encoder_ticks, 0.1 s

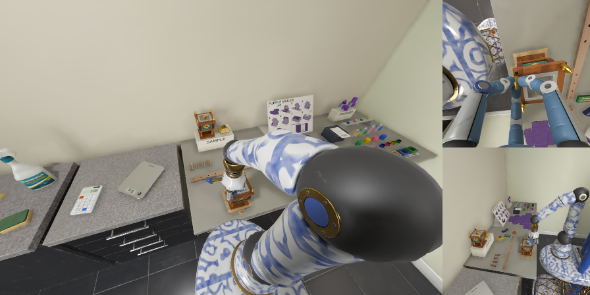R joints -11 -8 -9 142 -3 48 42, 302 -1 183, -2 -2 -100, 78 -63 0, 4, tips 0 -11 145, 10 6 145, -7 4 146. Torso joints 583. Base. Camera 18 129 760, 68 -19 -70, -27 -96 0
1924,1952,1941,3663,2011,2589,2531,4,0,-11,145,10,6,145,-7,4,146,583,0,0,2048

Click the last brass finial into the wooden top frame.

1924,1958,1940,3668,2012,2577,2530,10,0,7,135,-13,-7,129,15,-10,129,583,0,0,2048
